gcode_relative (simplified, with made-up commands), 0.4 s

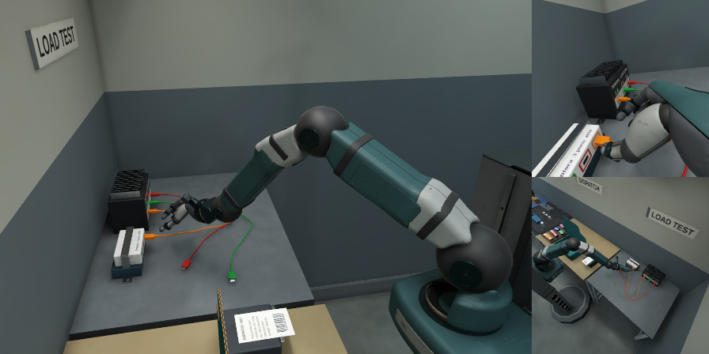R 505 -622 106, 78 -22 -58, -22 -97 7, 25, tips 15 19 125, 15 75 125, 6 43 74. Base. Camera 580 384 705, -32 -84 -43, -93 36 0

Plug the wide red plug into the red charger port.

G91 G1 X-17.2 Y31.5 Z-4.3 A-3.5 B28.2 C16.2 S25.2
